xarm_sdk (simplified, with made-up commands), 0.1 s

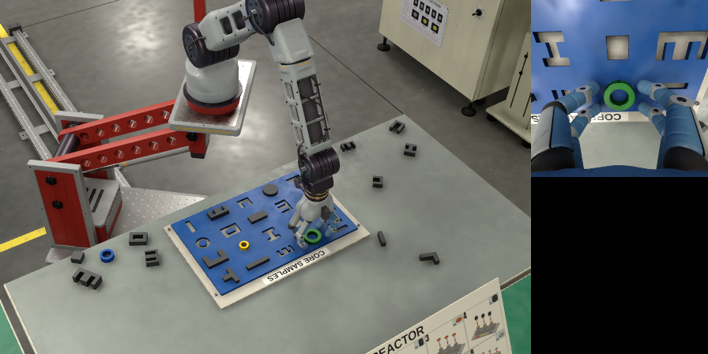R 616 -413 31, 0 1 -100, 77 64 0, 53, tips 18 -36 146, 18 33 147, -18 37 147, -18 -37 147. Base. Camera 644 -1684 1443, -9 72 -69, 99 13 1
arm.set_servo_cartesian([615.6, -413.4, 30.8, 179.8, -0.2, 130.0])
arm.set_gripper_position(358)
arm.move_thumb(18.2, -35.7, 146.5)
arm.move_index(18.4, 33.4, 146.9)
arm.move_middle(-18.4, 36.7, 146.9)
arm.move_ring(-18.4, -36.8, 146.7)
base.move(0.0, 0.0, 0.0)

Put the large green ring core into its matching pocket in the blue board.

arm.set_servo_cartesian([618.8, -407.5, 46.8, 179.8, -0.2, 129.5])
arm.set_gripper_position(424)
arm.move_thumb(18.2, -39.5, 146.6)
arm.move_index(18.4, 39.4, 146.9)
arm.move_middle(-18.4, 41.7, 146.9)
arm.move_ring(-18.4, -41.8, 146.7)
base.move(-0.1, 0.1, 0.0)
